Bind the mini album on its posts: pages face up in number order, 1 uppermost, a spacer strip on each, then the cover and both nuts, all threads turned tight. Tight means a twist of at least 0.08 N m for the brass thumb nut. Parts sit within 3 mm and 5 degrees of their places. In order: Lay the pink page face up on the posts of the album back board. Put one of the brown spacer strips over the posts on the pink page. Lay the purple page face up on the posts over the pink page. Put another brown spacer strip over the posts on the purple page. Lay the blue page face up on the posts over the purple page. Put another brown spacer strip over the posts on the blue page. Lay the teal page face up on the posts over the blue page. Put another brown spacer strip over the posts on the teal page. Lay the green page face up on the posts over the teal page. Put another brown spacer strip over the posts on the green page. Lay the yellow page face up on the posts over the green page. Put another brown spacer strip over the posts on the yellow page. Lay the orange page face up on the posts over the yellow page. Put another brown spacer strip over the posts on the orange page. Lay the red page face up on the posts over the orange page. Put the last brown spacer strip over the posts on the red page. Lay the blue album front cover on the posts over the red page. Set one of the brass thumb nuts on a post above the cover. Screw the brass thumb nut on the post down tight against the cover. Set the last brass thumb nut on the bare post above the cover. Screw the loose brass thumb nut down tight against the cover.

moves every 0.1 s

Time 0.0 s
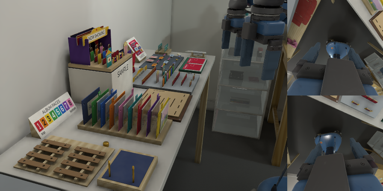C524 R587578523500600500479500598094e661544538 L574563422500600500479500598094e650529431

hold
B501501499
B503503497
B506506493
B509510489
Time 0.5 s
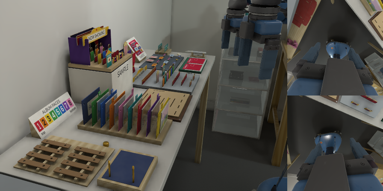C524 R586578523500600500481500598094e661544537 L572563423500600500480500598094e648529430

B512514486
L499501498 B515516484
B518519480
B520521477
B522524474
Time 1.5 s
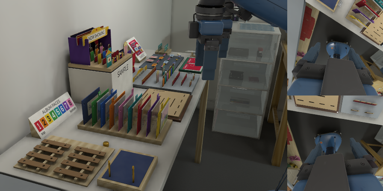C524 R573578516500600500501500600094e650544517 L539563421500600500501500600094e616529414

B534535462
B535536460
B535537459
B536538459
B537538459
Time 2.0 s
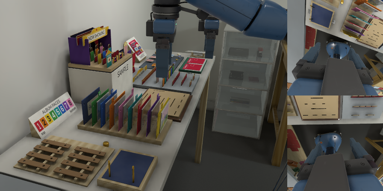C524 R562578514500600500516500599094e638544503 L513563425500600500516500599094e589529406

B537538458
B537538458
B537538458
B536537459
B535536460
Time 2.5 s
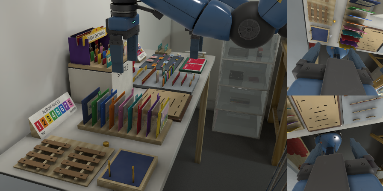C524 R550578513500600500532500595094e624544490 L488563434500600500532500595094e560529403

B534535462
B532534464
B531532465
B529530467
B527528469
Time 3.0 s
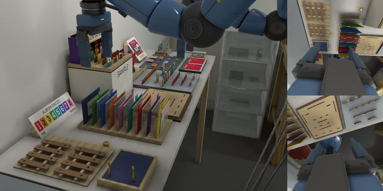C524 R540578514500600500545500589094e610544481 L468563444500600500545500589094e534529403

B525526471
B522524474
B520522477
B517519480
B515516483
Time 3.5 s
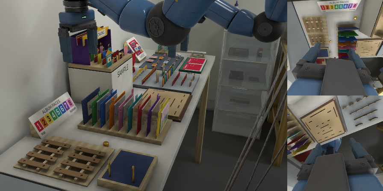C524 R534578515500600500553500585094e599544475 L455563452500600500553500585094e517529406

B512513486
B509510490
B506506493
B503503496
hold
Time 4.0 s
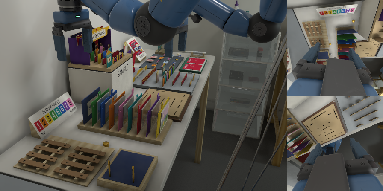C524 R532578516500600500555500583094e595544474 L451563455500600500555500583094e510529407

hold
hold
hold
hold
R497500498499498502460 L503504500500504500460
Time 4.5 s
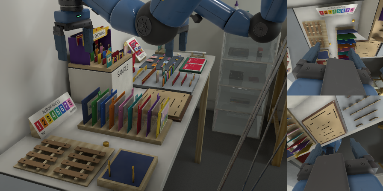C524 R532578516500600500555501584094e596544474 L452563455500600500556500583094e510529407

R495500497498495505460 L508509501500508500460
R492500495498492509460 L513515502500513501460
R490499493497489511500 L517519502500517501460
R489499492496488512460 L519521502500518501460
R488499492496488513460 L518520502500519501460
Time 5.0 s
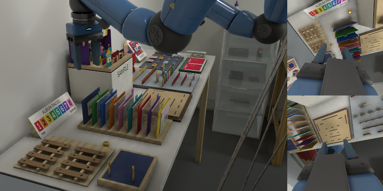C524 R527578512482598492537515592047e598544473 L460573456499600500577501563054e517533405

R488499491496488513464 L518520502500519501462
R488499491496488513500 L519519502499519501500
R488499491496488513500 L519516503499519501500
R488499491496487512500 L519513503500518500500
R489499491496487512500 L520511502500518500500
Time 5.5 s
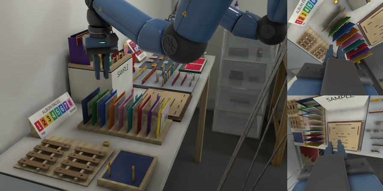C524 R520577507463590477509528596018e601545471 L470582458497600500595503531016e525538401

R489498491496488513500 L520508503500519501500
R489498491495488513500 L520505503500519501500
R489498491495488512500 L521502502500519500500
R489498491496488512500 L521501502500519500500
R490498491496488513500 L521501503500518501500
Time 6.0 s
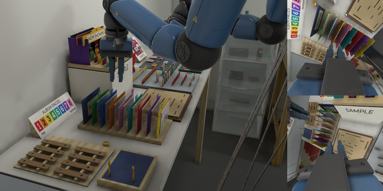C524 R514577502450576459479535591018e601545472 L482584459496600501600504495016e532541398

R490498491496488513500 L520503503500518501500
R490498491496488512500 L518508502500518500500
R490498491496488512500 L511522502500514500500
R490498491496488513500 L503535501500510500500
R491498491496488513500 L499538501500505500500
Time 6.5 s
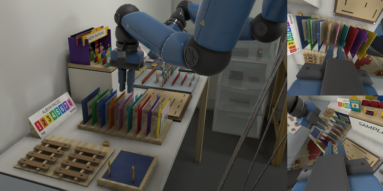C524 R508576497445559441450533580018e598544475 L488596461496600502595505469016e536542395

R491497491496488512500 L498534501
R491497491496487512500 L499527500
R491497491496487513500 L500519500
R492498490496488513500 L500510500
R492498491496488512500
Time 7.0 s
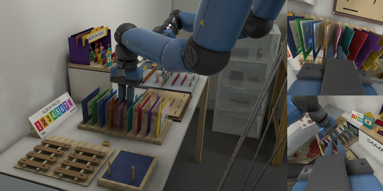C524 R504574492449541424425523562018e592542481 L487607461495600502595505469016e536542395

R492497491496488512500
R492497491496488512500
R493498491496488512500 L500500500
R493498492496488512500
R493498492496488512500
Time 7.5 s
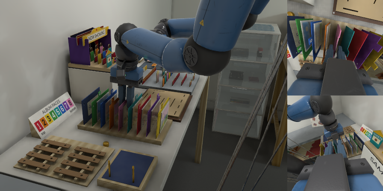C524 R499573487461523411409508541018e582537489 L487607461495600502595505469016e536542395

R493498492496488512500
R495498494497491509500
R497499496499494506500
R499500497500497503500
R500499499
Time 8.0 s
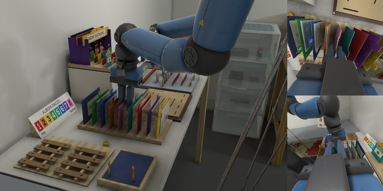C524 R497573484470515406404497529018e572531494 L487607461495600502595505469016e536542395

hold
hold
hold
hold
hold
L501500500500501501484
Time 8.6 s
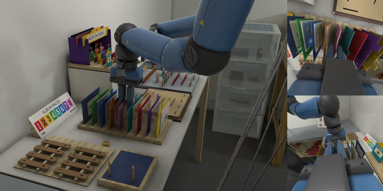C524 R497573484470515406405498530018e572531494 L487607461495600502595505469016e536542395

hold
hold
hold
hold
hold
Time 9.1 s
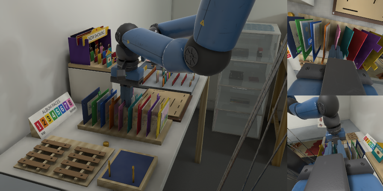C524 R497572484470515406405498530018e572531494 L488607461495600502595505468004e536542395

hold
hold
L500492499
L500483499
L501472498503500499500
L502467497506500499500
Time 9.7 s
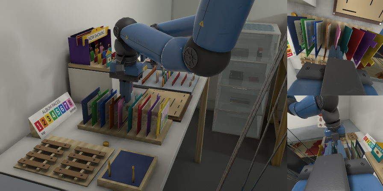C524 R497573485470515406405498530018e572531494 L487601461496600504595505469004e537543393

L502471494511500497500
L500472494514500494500
L499473493515501493500
L499474493516501494500
L499473493516500494500
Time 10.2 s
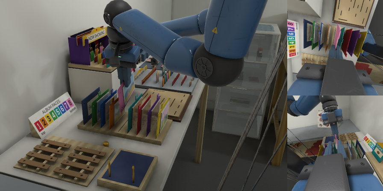C524 R497573484470515406405498530018e572531494 L488585457505595530595505469004e541545384

L500472493516500494500
L500472494515500494500
R501500499 L501473494514500494500
R498501492 L500479495511500495500
R495503484 L499487497508500497500
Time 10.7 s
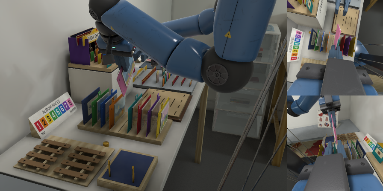C524 R497573483470515406405497530018e572532494 L488571454514583554595503470004e543545379

R492504478 L500494498
R491504475 L500498499
R493504477
R495502482
R497501490
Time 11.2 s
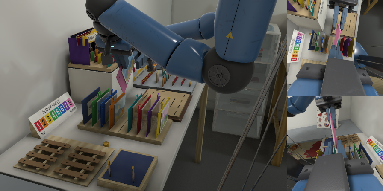C524 R493575471470515406404498530018e573534488 L488569453515581557595503470004e543545379

hold
R500500500499500500500
hold
hold
R501499500500500500482
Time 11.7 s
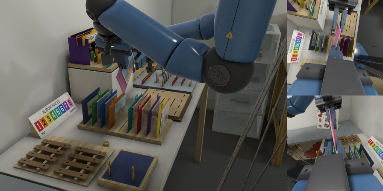C524 R493575470470514406404498530018e572534487 L488569453515581557595503470004e543545379

hold
R500500500
hold
hold
hold
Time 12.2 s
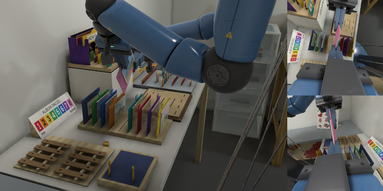C524 R493575470471514405404497529004e572534487 L488569453516581557595502470004e543545379

L500500500501500500514
hold
hold
hold
hold
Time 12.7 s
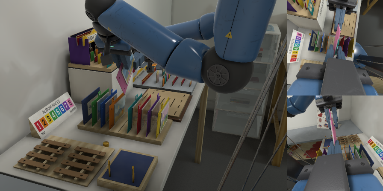C524 R493575470471514406404498529004e572534487 L488569453516581557595502470018e543545379

hold
L500498499
L499491494
L497486487500499500507
L492488476498495499500
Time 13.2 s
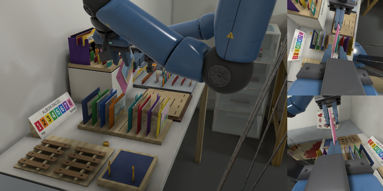C524 R493575470471514406404498530004e572534487 L486565449515581557596502472025e543545379

R501499499 L488495466496491498500
R503500495499502497500 L486507461494487497500
R505501489496503494500 L485518460493484497500
R509501481493505491500 L486522461493484496500
R512501476491506488500 L486523461493484496500
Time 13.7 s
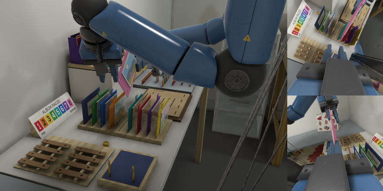C524 R496576464466511407407511535004e578537483 L479572428506586551600494499025e548546375

R514501474490507486500 L486523461493483497500
R513501474490507486500 L486522462493483497500
R513502474490507486500 L488521464492483496500
R513502474490507486500 L491519468492483496500
R513502474490507486500 L493516473493484497500
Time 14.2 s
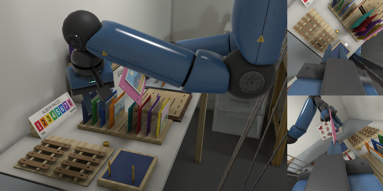C524 R503577450456505410420543542004e595544472 L473584408498592539594489532025e551546374

R513502474490507486500 L495514477493484497500
R513502474491507486500 L497512480492483496500
R513502475491507486500 L499510482492483496500
R513503475490507486500 L501509485493483497500
R512504475490507486500 L502508487493483497500
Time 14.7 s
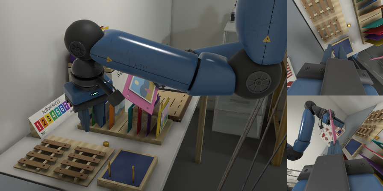C524 R510578435445503416442570541004e612546463 L472590398494597525578489562025e554546374

R511505476490507486500 L503507489493484496500
R509507476490507486500 L504506491493484496500
R507510476491507486500 L505506492493484496500
R505513477491507486500 L505505492493484496500
R502516479490507486500 L505505491493483496500
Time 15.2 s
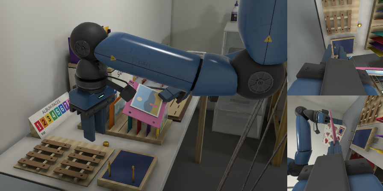C524 R514584422435505424469589532004e623545463 L474593393496599510554493584025e555546373

R498520480490507486500 L505505492493483497500
R492527481491507486500 L505505493494485497500
R487531483491507486500 L504504493495487497500
R486532484492507486500 L502503496496491498500
R487530486493506488500 L501501498498496499500
